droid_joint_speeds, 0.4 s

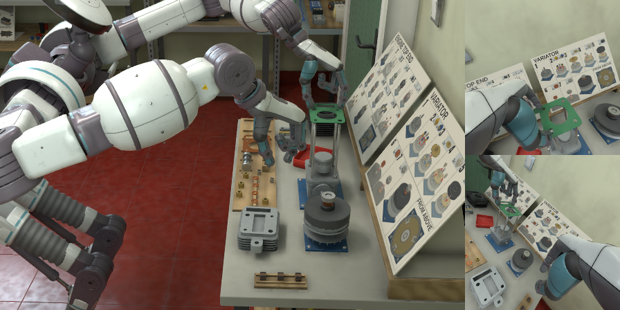R joints -6 106 61 101 102 -68 6, 720 -445 286, 0 0 -100, 94 34 0, 8, tips 21 38 153, 23 79 154, 9 54 93. L joints 147 23 -94 91 78 -69 78, 842 -100 259, 0 -25 -97, -100 -1 0, 34, tips 22 -26 153, 22 -106 155, 9 -55 79. Torso joints 274. Base. Camera 686 -1513 896, -5 87 -49, 100 5 -1

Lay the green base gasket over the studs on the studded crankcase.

[0.00, 0.00, 0.00, 0.00, 0.00, 0.00, 0.00, 0.93, 0.000, 0.000, 0.000, 0.000, 0.000, 0.000, 0.000, 0.000, 0.000, -0.03, 0.01, -0.01, 0.03, -0.04, 0.02, 0.03, 0.84, 0.000, 0.000, 0.000, 0.000, 0.000, 0.000, 0.000, 0.000, 0.000, 0.000, 0.000, 0.000, 0.000]
